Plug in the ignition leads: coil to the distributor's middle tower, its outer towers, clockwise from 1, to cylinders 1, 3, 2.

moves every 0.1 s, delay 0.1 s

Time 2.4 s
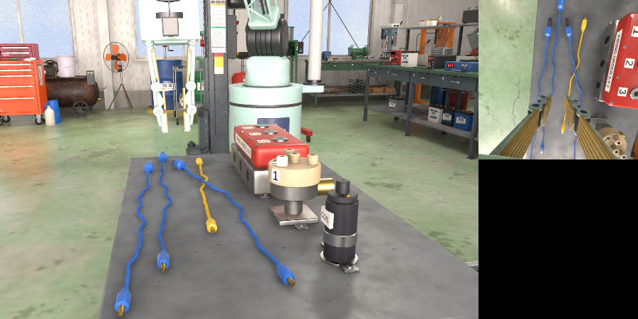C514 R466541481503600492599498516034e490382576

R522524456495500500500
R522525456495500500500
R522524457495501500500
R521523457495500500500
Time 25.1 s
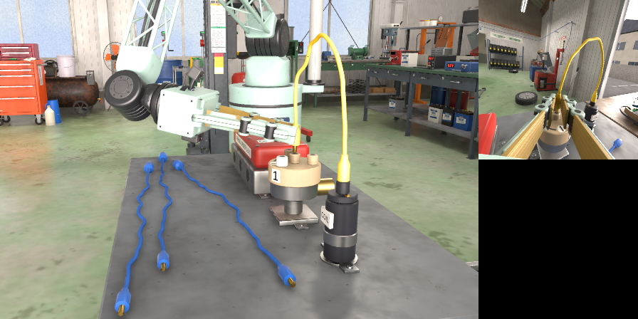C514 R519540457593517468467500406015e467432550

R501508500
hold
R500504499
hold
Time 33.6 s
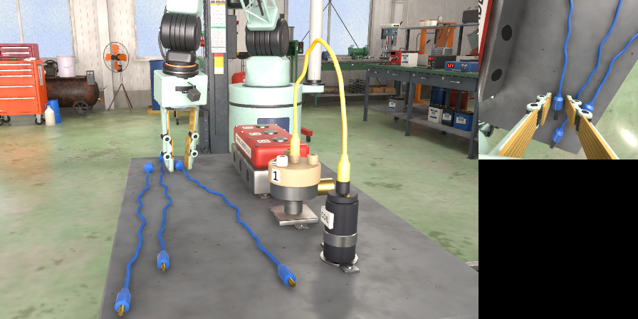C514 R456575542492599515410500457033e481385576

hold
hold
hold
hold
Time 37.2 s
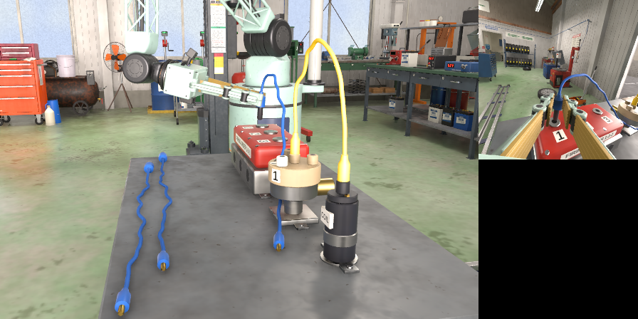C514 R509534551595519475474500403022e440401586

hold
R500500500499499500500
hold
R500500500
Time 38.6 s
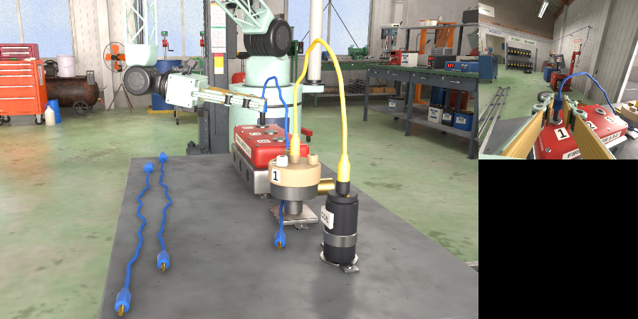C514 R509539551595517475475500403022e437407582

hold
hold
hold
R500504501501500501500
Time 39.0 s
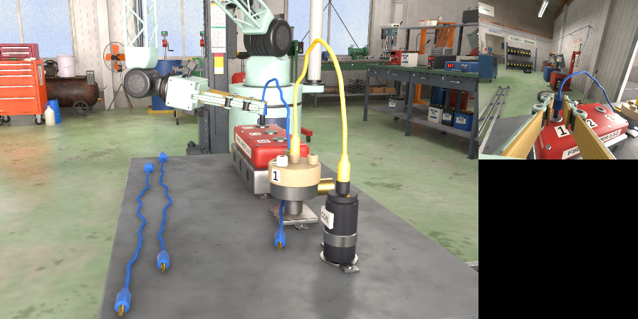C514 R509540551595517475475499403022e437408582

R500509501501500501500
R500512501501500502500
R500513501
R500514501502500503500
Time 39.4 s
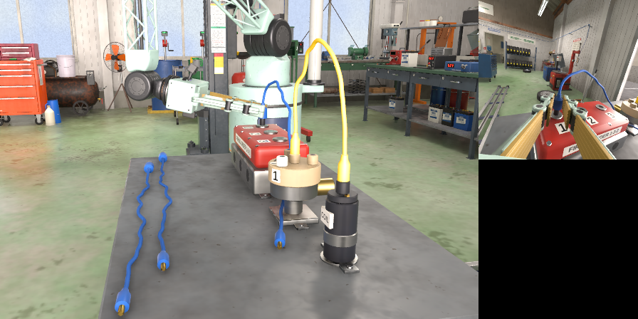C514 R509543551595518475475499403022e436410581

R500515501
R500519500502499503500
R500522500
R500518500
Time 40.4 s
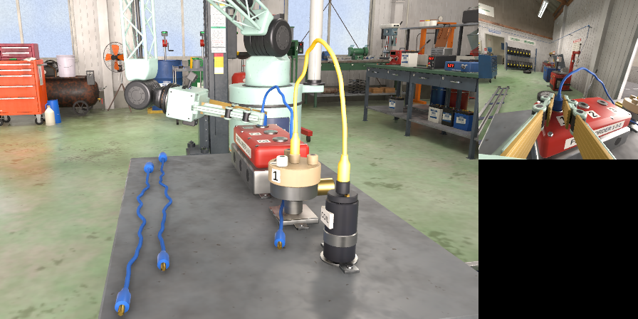C514 R509547551595516475475500403022e434415579

R500500501501500502500
R500499501501500501500
hold
hold
R500499501500500500513
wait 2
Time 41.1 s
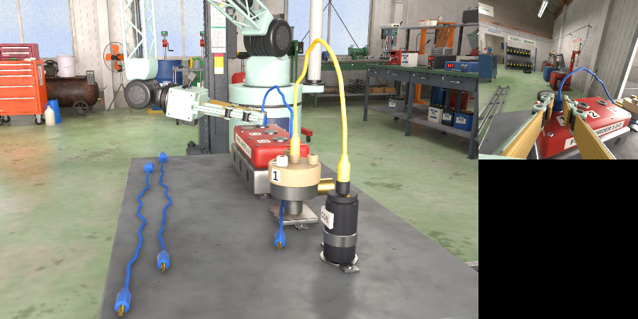C514 R509547551595516475475499403026e434415579

hold
R497500500
R492499502
R485497504
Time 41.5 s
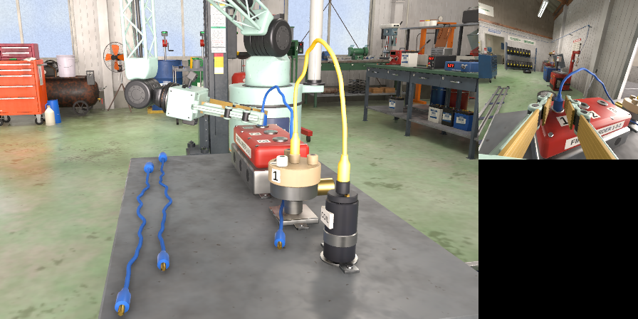C514 R509546551595517475475500403035e434415579

R479496505
R479497505
R485498504
R492499502
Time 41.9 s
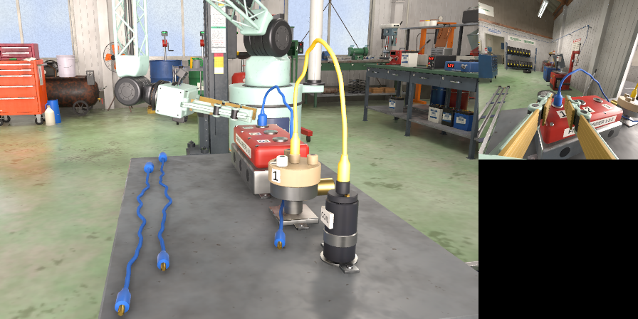C514 R500545553595517475475500403035e429414584

hold
R499500500
hold
hold
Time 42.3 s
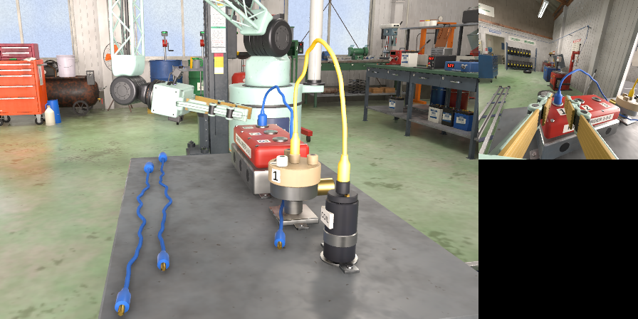C514 R498545554595517475475500403035e428413586

R499497493499497502500
R498494485497495505500
R497493475496492507500
R494493468494489509500
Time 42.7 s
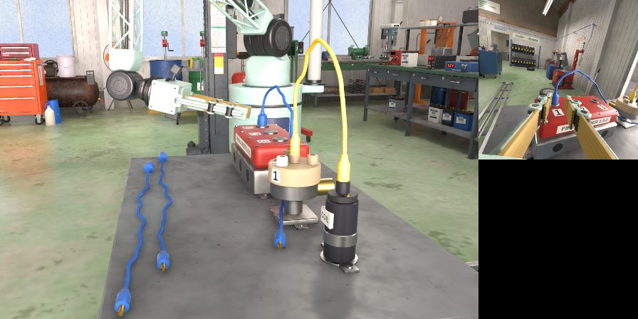C514 R498543549596521480480496402035e431411585

R493496461493488511500
R494498458492488511500
R494501456491489511500
R495503456491489511500
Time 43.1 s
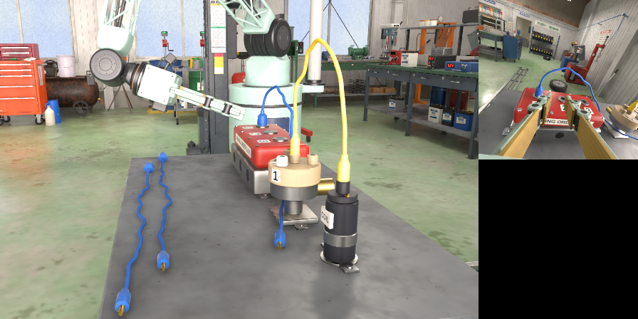C514 R494541532594535497502484401035e444406578

R497504457491489512500
R498506456491490512500
R499507456491490512500
R500508456491489512500
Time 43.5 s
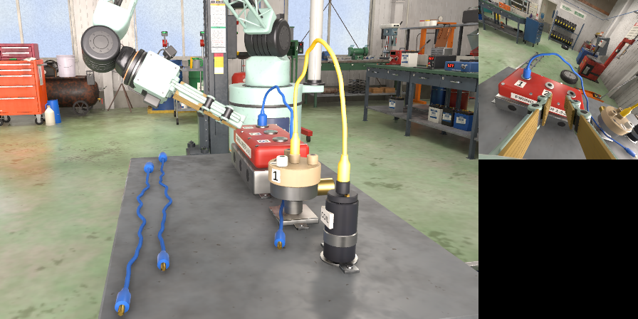C514 R493543513586551509525474407035e455407570

R501509456491489512500
R501509456490489512500
R501509456490489512500
R501509456491489512500
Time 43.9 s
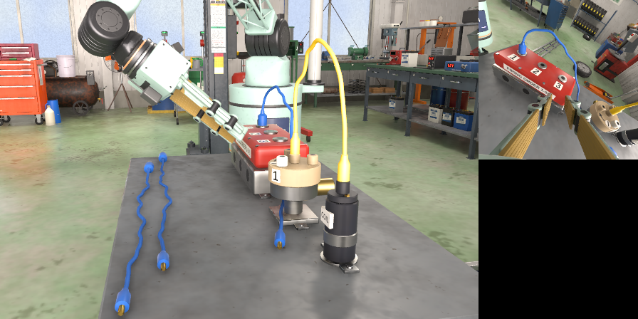C514 R493546493573566518548470417035e466412561

R501510456491489512500
R501510456490489512500
R502510457490489512500
R502511456491488512500
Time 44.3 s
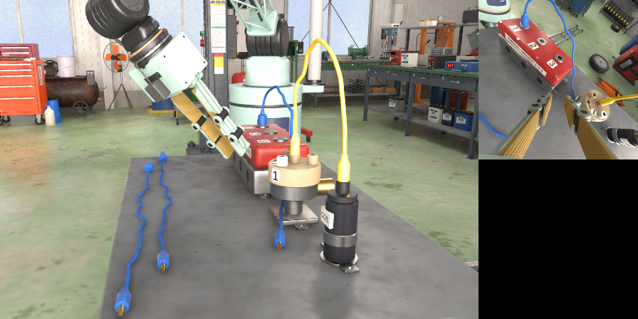C514 R493550471554581521569471434035e479422550

R504511456491488512500
R506511457490488512500
R509510459490488513500
R512510459490488513500
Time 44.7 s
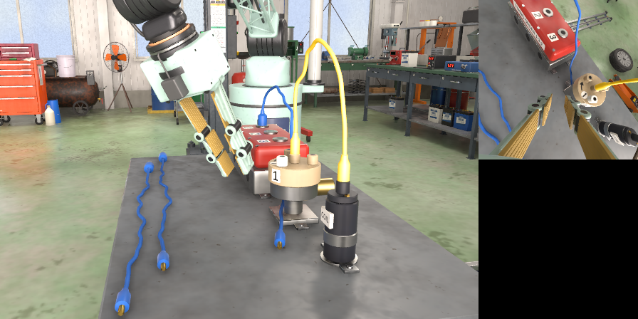C514 R496554453535591520585478453035e491433542

R518511460491487513500
R521511461491487512500
R526511464491487512500
R526509467491488512500
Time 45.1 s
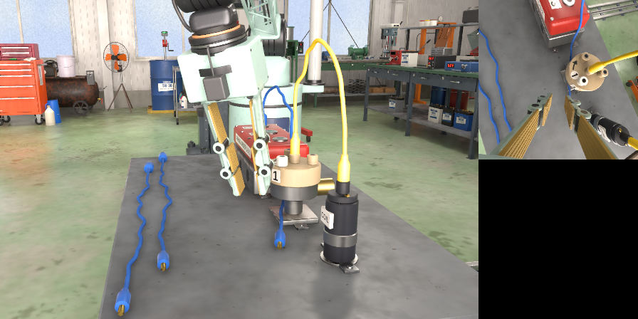C514 R504558436515598515596489473035e505443536

R525508472492489510500
R520507479494491508500
R513505486496494506500
R508504491497497503500
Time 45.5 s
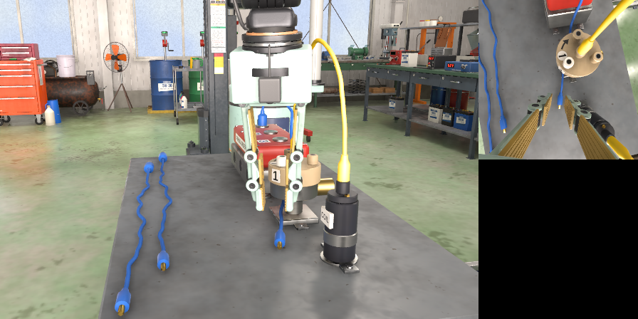C514 R514561426502600509599499487035e517448533

R503503496498499501500
R501500499
R501500500499500500500
R500500500
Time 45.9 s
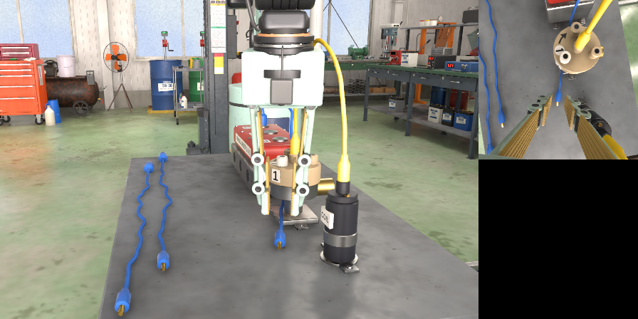C514 R514561425501600507599500488035e518447533

R500501500
R500508501499499500500
R500515502
R500520502498499500500
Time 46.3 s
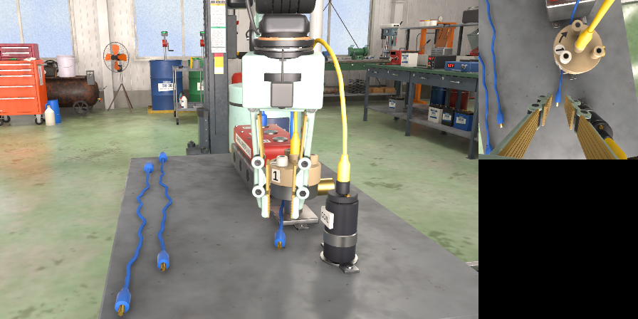C514 R514563425500600506599500489035e518447534

R500522502498499500500
R500519502
R500515500499500500500
R500511500
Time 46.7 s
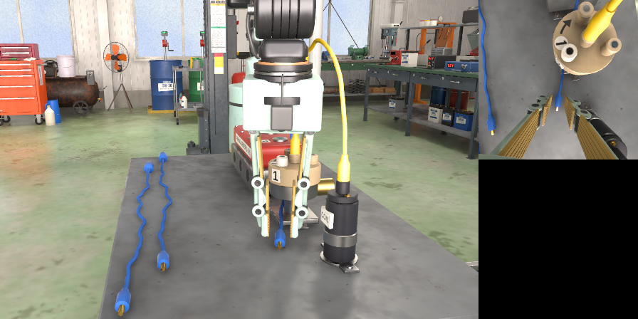C514 R514573426500600504599500490035e518448533

R501507500
R501504500
R500501500
hold
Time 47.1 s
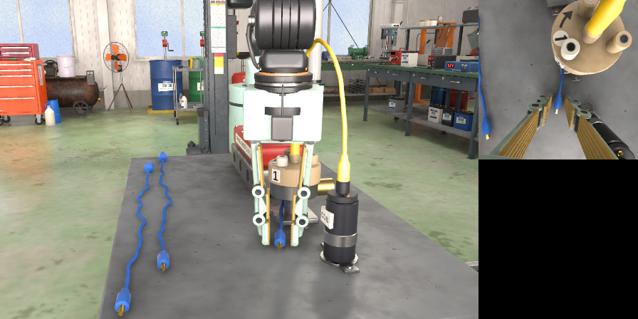C514 R514575426500600504599500490035e518449533

R500500500500500500465
hold
hold
hold
hold
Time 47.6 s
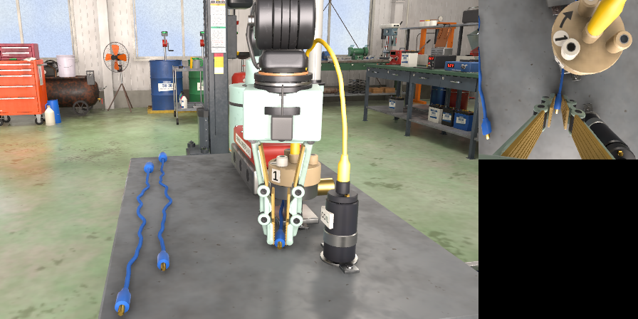C514 R515575426500600504599500490016e518449533

hold
hold
hold
R500492500
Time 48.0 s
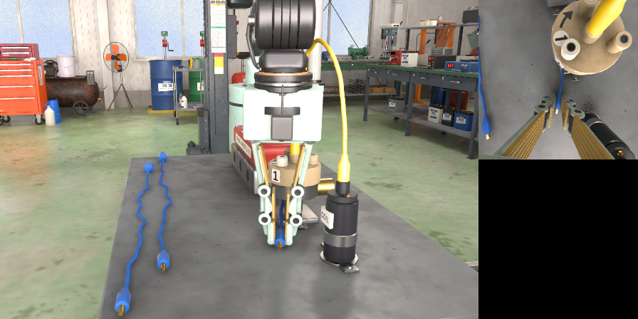C514 R515575426500600504599500490015e518449533

R498484499
R488478497500503498500
R476481495502507495500
R462483495503510491500
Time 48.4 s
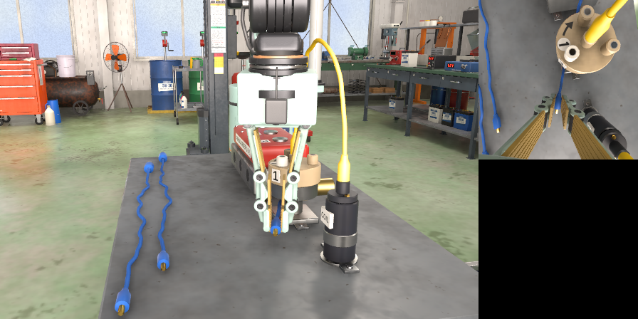C514 R511568425502600504599499486015e517446534

R454485496503513488500
R453485499503514487500
R458486503503514486500
R467487507504513486500
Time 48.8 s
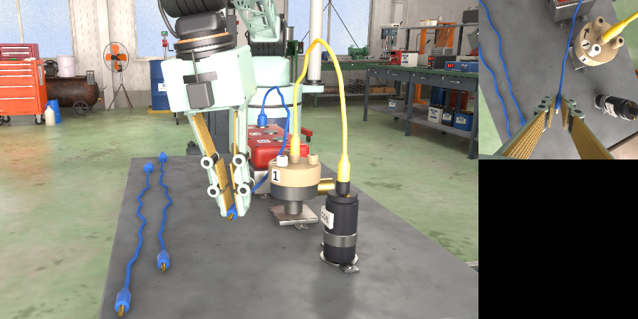C514 R493561424519598506593484467015e499455533

R476486511505513486500
R487487513507512486500
R496488515508512486500
R503490516509511486500
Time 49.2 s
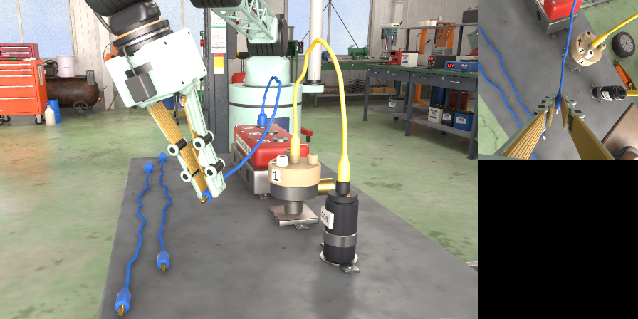C514 R484554429541591508578469446015e481463535

R507488517509511486500
R510488517509511486500
R511488517510510486500
R512488515510510486500
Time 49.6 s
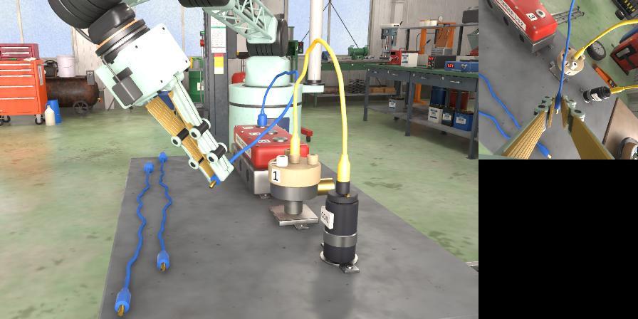C514 R488548436559580510562464430015e475461538

R513488514510510485500
R514488513510509485500
R513488512511509486500
R514489511511509486500
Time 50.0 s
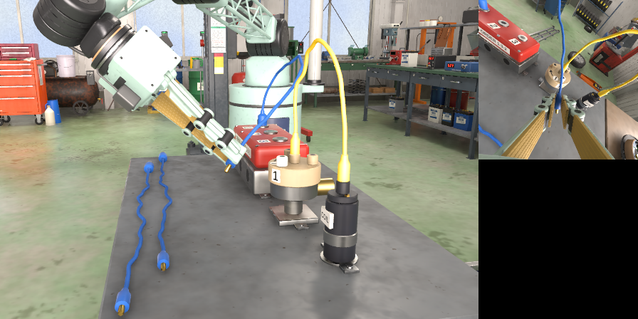C514 R494543441575565511543465417015e470460540

R515488510510509486500
R515490508511509486500
R515490508511509486500
R515492508511509485500
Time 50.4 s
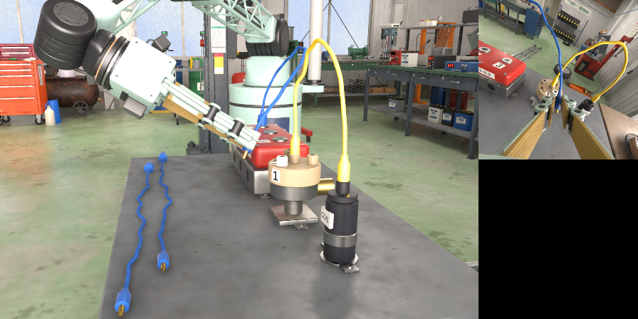C514 R501538445588547508524472407015e467457541

R515493508511508486500
R515496506511508486500
R515497506510508486500
R513500505510508487500
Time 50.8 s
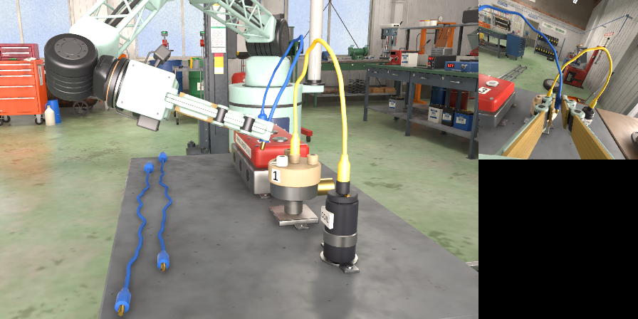C514 R507536448596527502507484401015e465456542

R512502505510508488500
R511504504508507490500
R508503503507505492500
R505503502505503495500
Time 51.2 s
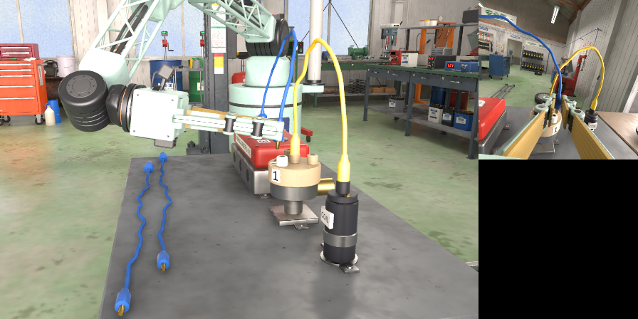C514 R512537450599512494494497400015e464456543

R503502501503501497500
hold
R501501500500500500500
hold
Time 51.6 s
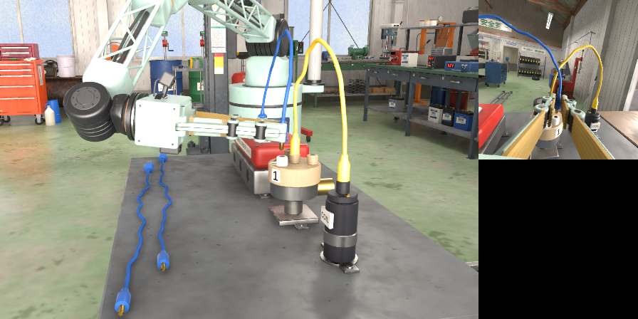C514 R513537450599509493493500400015e464457543

R500500500
hold
hold
R500503500500500499500
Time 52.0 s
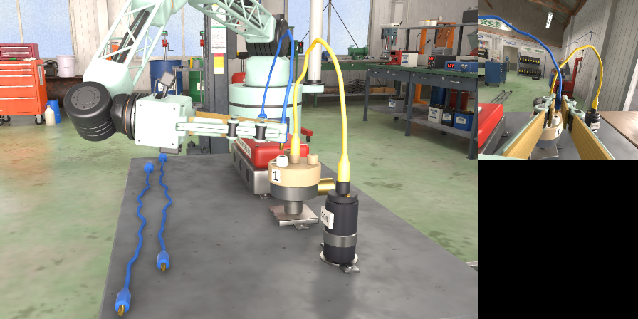C514 R513537450599510493493500400015e464457543

R500507500500500497500
R500510500
R500510500
R500508500
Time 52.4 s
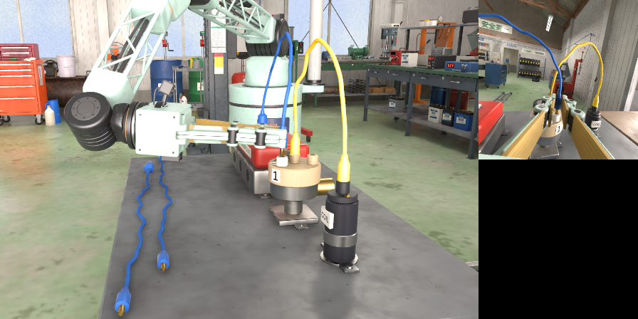C514 R513541450600507493493500400015e464461542

R500507500
R500506500
hold
hold
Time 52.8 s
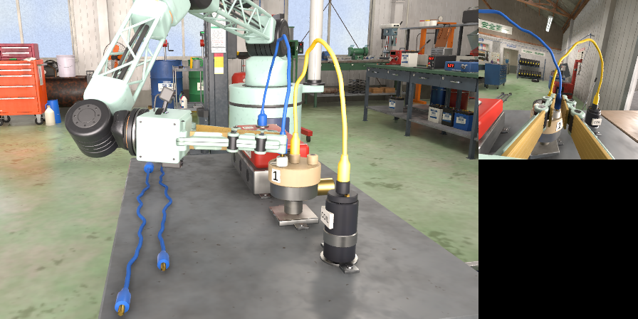C514 R513543450600506493493500400015e464464541

R500505500
R499509500500500502500
R499511500501500503500
R500513500
R500512500
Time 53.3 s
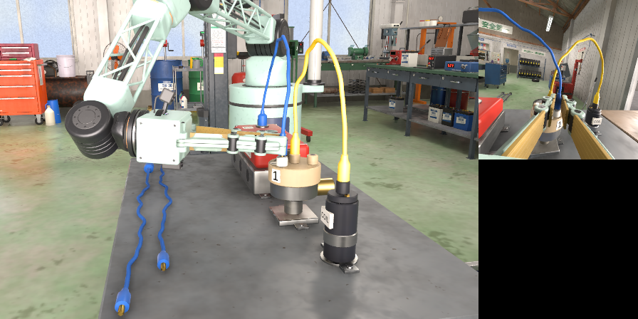C514 R513544450600507493493500400015e464465541

R500512500
hold
hold
R500507500
R500502500500501502500
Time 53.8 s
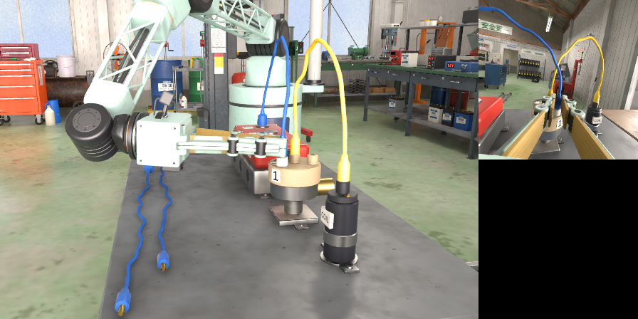C514 R513544450600506493493500400015e464465541

R499500500
R499499500500500501500
hold
hold
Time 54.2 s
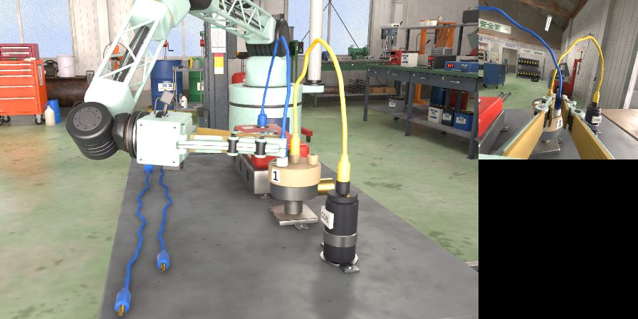C514 R513544450599507492492500400015e464464541

R499499500500500500510
R499499500500500500509
hold
hold
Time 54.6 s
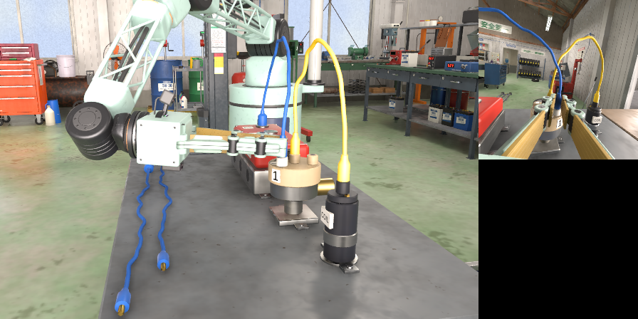C514 R513544450599507492492500400024e463464541

R500500500
R495500501
R488499501
R481499501
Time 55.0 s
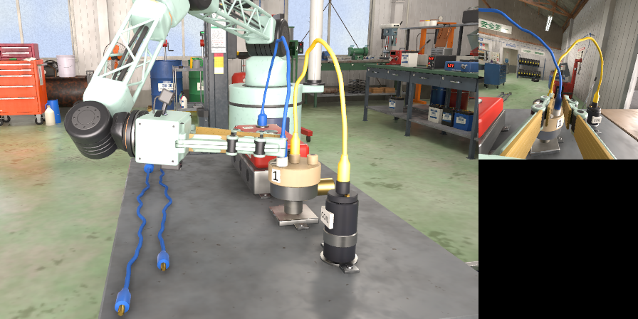C514 R512544450599507492492500400025e463464541

R477498502
R481499502
R487500501
hold
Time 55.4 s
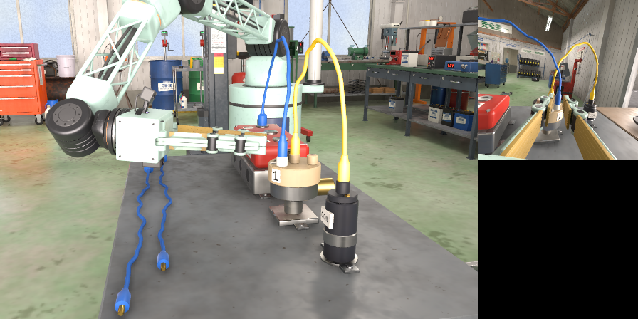C514 R503543451599507492492500400025e458466543

R498500500
hold
hold
R496501506502501502516
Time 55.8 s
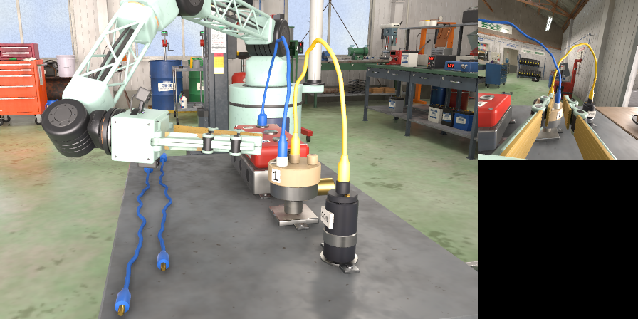C514 R502543451599507492492500400025e457467543

R492502512505503505500
R487502519508504508500
R484503524510505511500
R481504529511506513500
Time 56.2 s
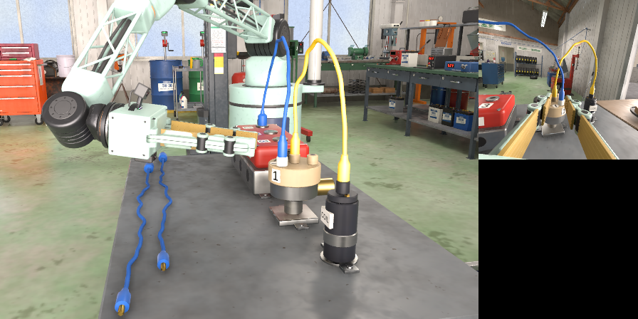C514 R498544456599513489488506401041e455457547

R479504532512506515500
R480505533513505516500
R480504533513505516500
R480504533514505515500
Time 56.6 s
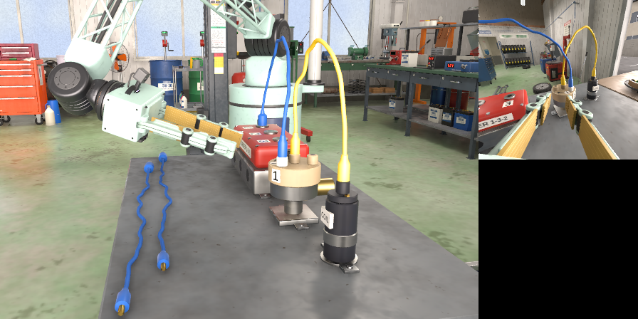C514 R489547471592535481472521406041e451428560

R481504533514505515500
R480505533513506516500
R480504534513506516500
R481504534513506515500
